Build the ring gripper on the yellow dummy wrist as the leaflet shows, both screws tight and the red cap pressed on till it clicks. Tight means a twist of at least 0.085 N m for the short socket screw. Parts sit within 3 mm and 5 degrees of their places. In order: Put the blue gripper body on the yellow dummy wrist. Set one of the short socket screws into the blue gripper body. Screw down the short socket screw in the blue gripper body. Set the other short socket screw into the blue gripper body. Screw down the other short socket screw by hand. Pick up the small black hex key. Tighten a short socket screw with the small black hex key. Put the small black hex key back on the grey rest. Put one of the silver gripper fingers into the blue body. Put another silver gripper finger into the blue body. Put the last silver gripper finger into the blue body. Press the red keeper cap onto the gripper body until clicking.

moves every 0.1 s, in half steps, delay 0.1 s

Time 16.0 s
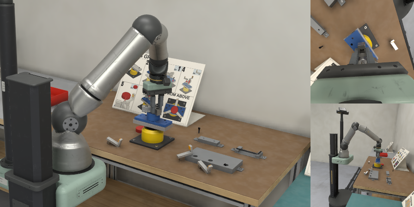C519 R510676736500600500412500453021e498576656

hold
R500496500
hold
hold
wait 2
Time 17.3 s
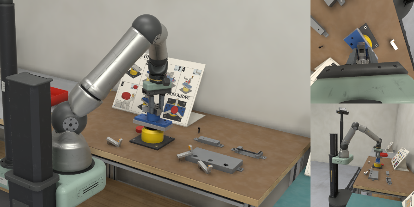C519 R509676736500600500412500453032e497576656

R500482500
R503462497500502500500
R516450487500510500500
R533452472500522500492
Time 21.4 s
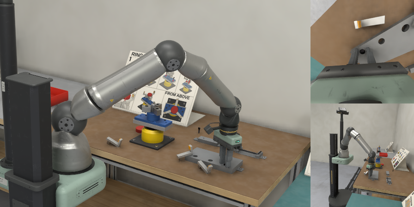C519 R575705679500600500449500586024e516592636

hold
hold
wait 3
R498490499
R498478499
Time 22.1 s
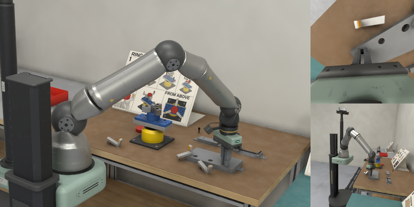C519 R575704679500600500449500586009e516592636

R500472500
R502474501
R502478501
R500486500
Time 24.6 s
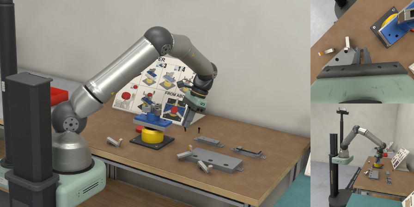C519 R534680719465593489465498594009e507586659

R434478565492506517500
R447482553494506513500
R465488534495504509500
R478494521498502506500
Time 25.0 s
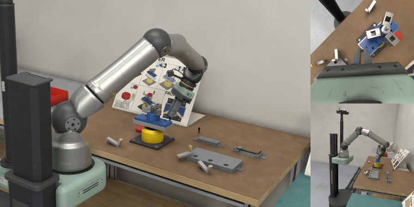C519 R523676730456589486468500595009e506589666

R488498511499502504500
R495498506
hold
hold
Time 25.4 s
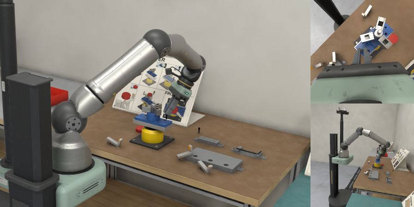C519 R520675732454587485469500595009e506590668

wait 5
R500502500
R500506500
R498510499
R498512499498498499500
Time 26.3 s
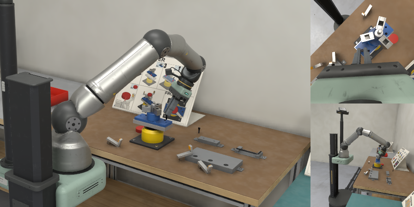C519 R520677732454587485469500595009e506590668

R501512498
R502512501500500500500
R500512500
R500512500
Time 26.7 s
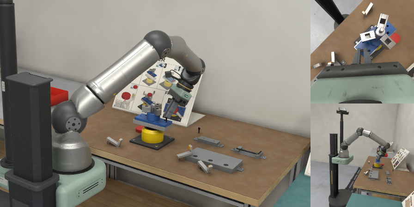C519 R520679732454587485469500595009e507591669

R500510500
R500510500
R500510500
R500512500
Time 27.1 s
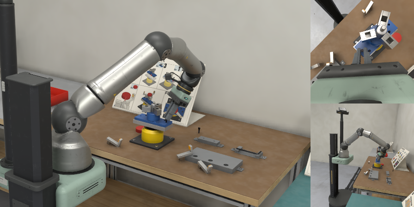C519 R520682732454587484469500595009e507592670

R500512500
R500510500
R501508498
hold
R500500500
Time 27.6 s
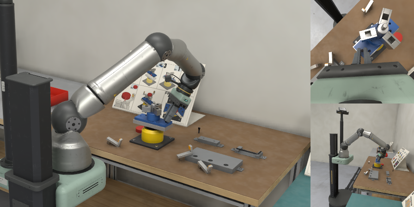C519 R520683732454587485469500595008e508593670

hold
hold
hold
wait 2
R501500498500500500510
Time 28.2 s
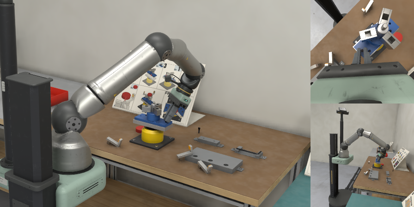C519 R520683732454587485469500595008e507593670

R501500498500500500506
hold
hold
R500500500502500494500
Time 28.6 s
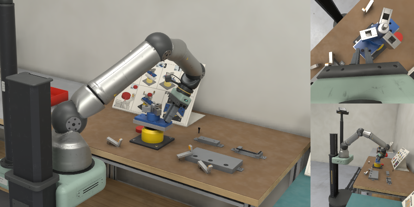C519 R520683732454587485469500595014e507593670

R500500500507500482500
R500498500509500473500
R500498500509500469500
R502500501511500468500
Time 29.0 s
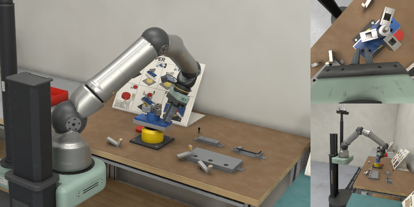C519 R520683732464593488469500595014e504587668

R500502500511500468500
R500504500509500469500
R502506501509500469500
R502506501511488473500
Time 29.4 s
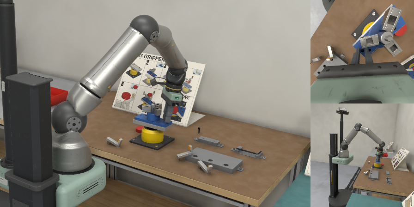C519 R521684732491599497469500595014e492575666

R499502502507454485500
R501500498501428496500
R501502498500418500500e528512481
R500500500500430500500
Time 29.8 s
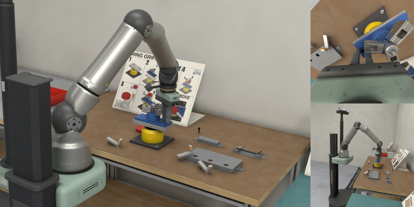C519 R521684732500600500435500576014e493574663

R500500500500462500500
R499500502499506502486
R500500500499560502500
R500500500500596500500
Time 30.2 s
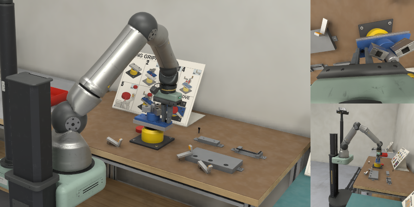C519 R521684732500600500421500561014e494575662

R501500498500608500500
R501500498500610500500e475490518
R501500498498610499500
R501500498498610499500
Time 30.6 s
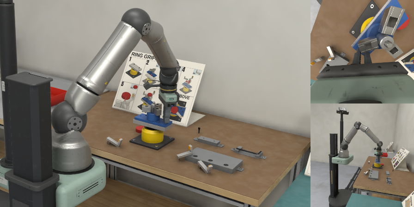C519 R520684732499600500497500600009e487572668

R503500500500608500500
R503500500500594500500e480496515
R503500500498558499500
R503500500500508497510
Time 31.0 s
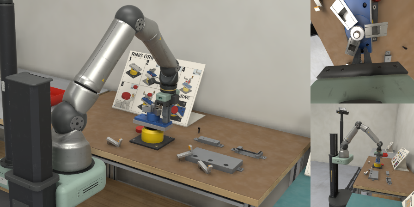C519 R520684732499600500565500576009e482571671

R503500500501448498506
R500500500500406500500
R500500500500392500500e529508477
R499500502500390500500
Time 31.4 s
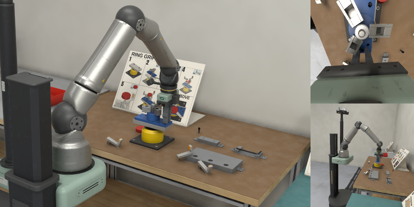C519 R521684732500600500526500596015e486572668

R500500500500392500500
R499500502500392500500
R500500500500392500500e532512477
R501500498500406500500
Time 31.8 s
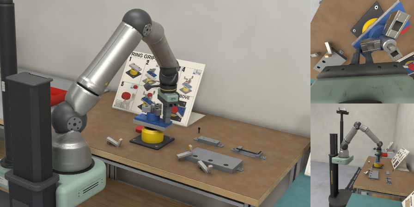C519 R520684732500600500446500584015e492574663

R501500498500442500500
R497500500500492500485
R499502502500550500500
R501500498500592500500
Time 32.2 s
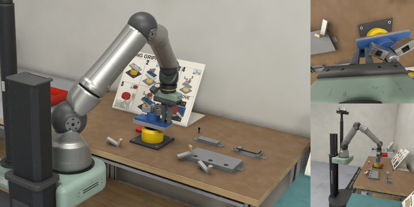C519 R520684732500600500426500567009e492574663

R501500498500608500500e475490518
R501500498500610500500
R501500498500610500500
R501500498498610499500
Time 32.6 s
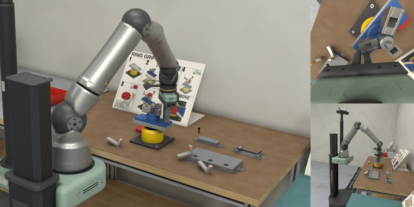C519 R520684732500600500497500600008e486572667

R503502500500610500500
R503500500500594500500e483498515
R503500500500558500500
R503500500500508500510
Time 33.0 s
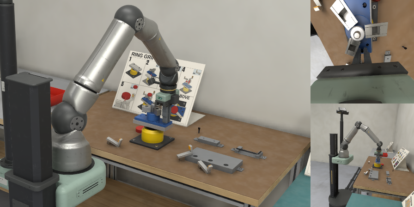C519 R520684732500600500565500576008e482571671

R503500500500448500507
R500500500500406500500
R499500502500392500500
R499500502500392500500e529508480
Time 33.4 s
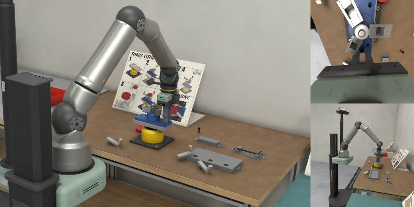C519 R521684732500600500526500597015e486572668

R500500500500392500500
R501500498500392500500
R500500500500392500500
R500500500500406500500e528512479
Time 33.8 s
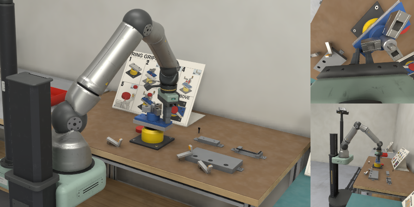C519 R521684732500600500446500584015e492574664

R500500500500442500500
R500500500500492500485
R499502502500552500500
R500500500500592500500
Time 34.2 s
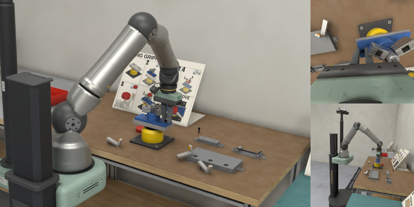C519 R521684732500600500426500567015e493574663

R500500500500606500500
R500500500500608500500e475490518
R501500498500610500500
R500500500500610500500
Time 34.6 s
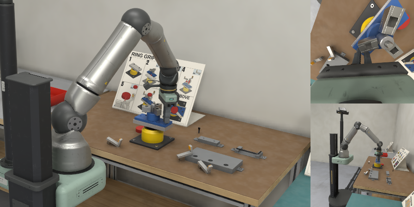C519 R520684732500600500497500600008e487572668

R500500500500608500500
R500500500500594500500e480496515
R502500501500558500500
R502500501500508500510
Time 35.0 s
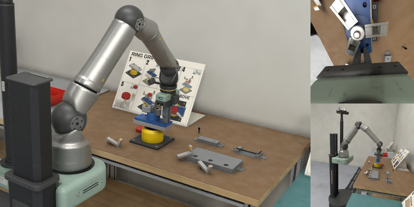C519 R520684732500600500565500576008e482571671

R502500501500450500507
R500500500500406500500
R500498500500392500500
R500500500500390500500e529508477
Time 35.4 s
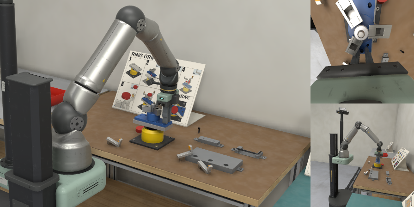C519 R520684732500600500526500597015e485572668

R500500500500392500500
R501500498500392500500
R500500500500392500500e530512475
R500500500500406500500
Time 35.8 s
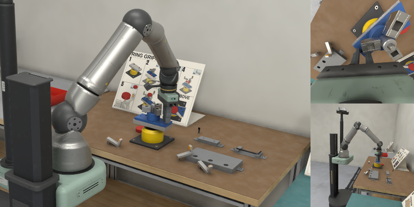C519 R521684732500600500446500584015e492574663

R500500500500442500500
R499500502500474500500
hold
hold
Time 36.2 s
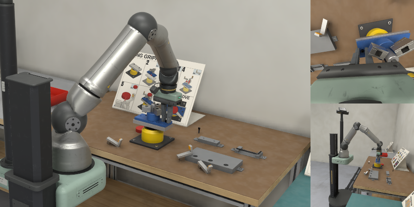C519 R520684732500600500419500558015e494575662

hold
R500500500500546500485
R500500500500592500500
R501500498500608500500e475488518
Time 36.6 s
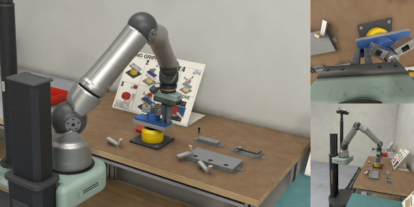C519 R520684732500600500434500575009e491574664

R501500498500610500500
R501500498500608500500
R501500498500608500500
R500500500498608499500e475494518
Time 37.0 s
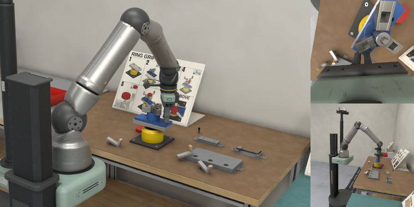C519 R520684732500600500512500599009e485572669

R500500500498602499500
R500500500500570500500
R502500501500526500510
R502500501500466500506
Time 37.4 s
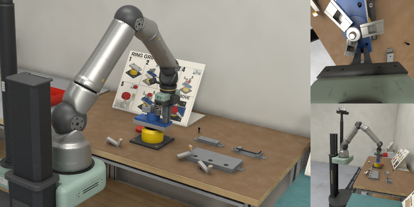C519 R520684732500600500566500575009e482571671

R500500500500416500500
R501500498500394500500
R500500500500390500500e530508475
R500500500500392500500
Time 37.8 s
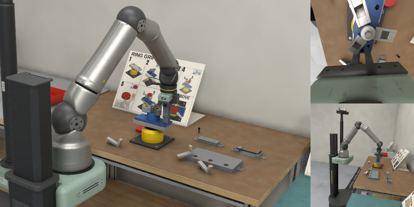C519 R521684732500600500512500599015e487572667

R500500500500392500500
R499500502500392500500
R500500500500398500500
R501500498500430500500
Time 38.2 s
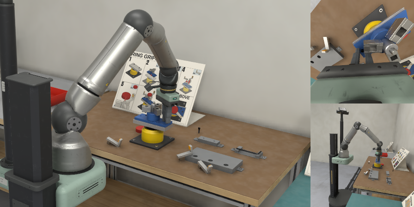C519 R521684732501600500435500576015e492574663

R500500500500474500485
R497500500499534502500e497498503
R501500498499584502500
R501500498500606500500
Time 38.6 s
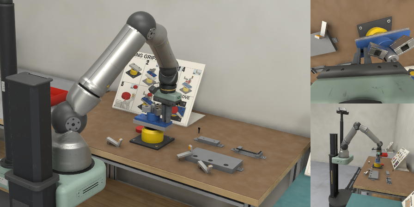C519 R520684732500600500428500569009e493575663

R501500498500610500500
R501500498500610500500e475492518
R501500498498608499500
R501500498500608500500
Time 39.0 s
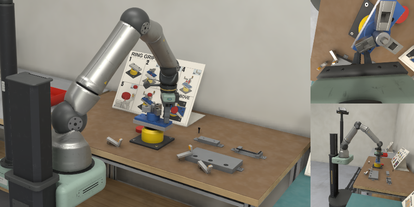C519 R520684732500600500512500599009e485572668

R500500500500602500500
R502500501498570499500
R502500501498526499510
R502500501500466500506
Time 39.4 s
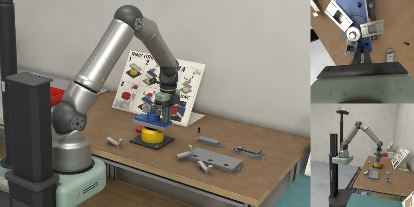C519 R520684732500600500567500574009e481571672

R500500500500416500500e525504479
R500500500500394500500
R500500500500390500500
R499500502500392500500
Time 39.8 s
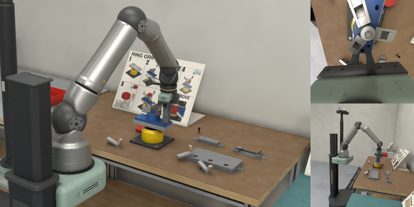C519 R521684732500600500512500599019e487572667

R500500500500392500500
R501500498502392501500e533512475
R500500500502398501500
R500500500500430500500
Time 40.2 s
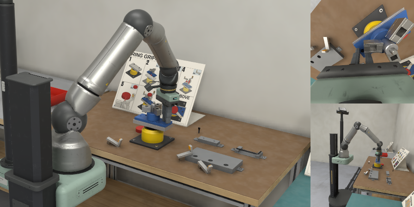C519 R521684732500600500443500582015e491574664

R500500500500474500485
R500500500500534500500
R501502498500584500500
R501502498498606499500e475490518
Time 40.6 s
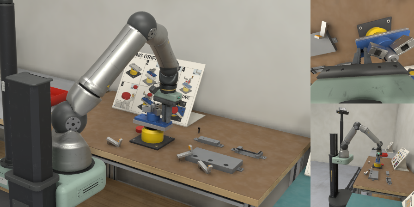C519 R520684732500600500428500569008e493574663

R501502498500610500500
R501502498500610500500
R501502498499610502500
R501502498500610500500
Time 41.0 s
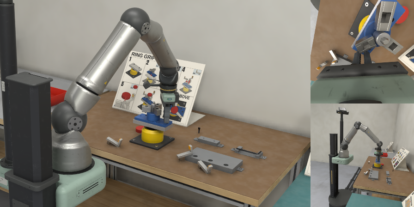C519 R520684732500600500511500599008e485572668

R500502500498602499500
R500502500498570499500e487498513
R502500501500526500510
R502500501500466500507
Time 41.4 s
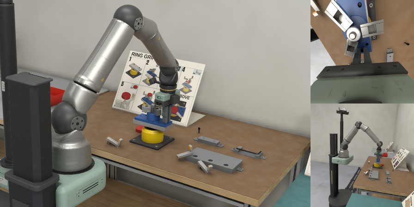C519 R520684732500600500567500574008e482571671

R500500500500416500500
R500500500500394500500
R500500500500392500500
R500500500500392500500e530510475
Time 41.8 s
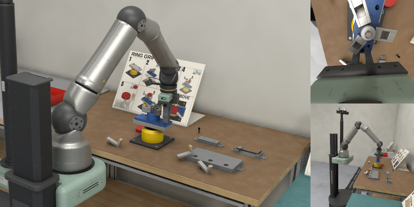C519 R521684732500600500512500599015e486572668

R500500500500392500500
R501500498500392500500
R500500500500398500500
R500500500500430500500
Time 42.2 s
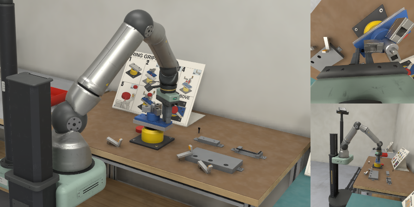C519 R521684732500600500435500576015e492574663

R500500500500474500485
R499500502500534500500
R500502500500584500500e483492515
R501502498500606500500
